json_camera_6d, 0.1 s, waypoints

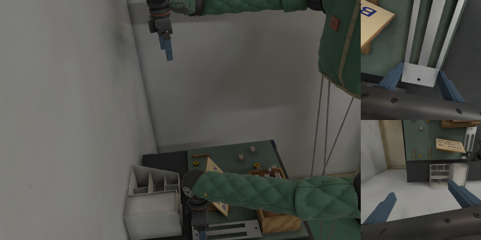R -49 -241 1268, 13 85 51, 21 48 -85, 110. L 73 369 1195, 12 85 51, 1 52 -86, 71. Camera 961, -13 -85 -51
{"right": {"position": [-0.049, -0.241, 1.268], "rotation": [0.968, -0.223, 0.118, 0.215, 0.478, -0.852], "gripper": 0.110}, "left": {"position": [0.073, 0.369, 1.195], "rotation": [0.992, -0.113, -0.052, 0.014, 0.516, -0.857], "gripper": 0.071}}

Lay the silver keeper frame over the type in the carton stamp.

{"right": {"position": [-0.049, -0.240, 1.267], "rotation": [0.967, -0.224, 0.120, 0.216, 0.477, -0.852], "gripper": 0.110}, "left": {"position": [0.063, 0.305, 1.155], "rotation": [0.991, -0.125, -0.044, 0.026, 0.510, -0.860], "gripper": 0.061}}
